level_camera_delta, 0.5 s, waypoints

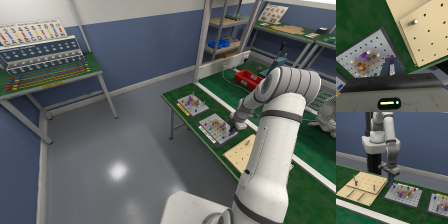R 406 713 516, 0 100 -1, 13 -1 -99, 11. Base. Camera 1551, 0 72 70, 100 0 0

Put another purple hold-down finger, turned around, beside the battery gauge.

R440500556500590499489 B500500500
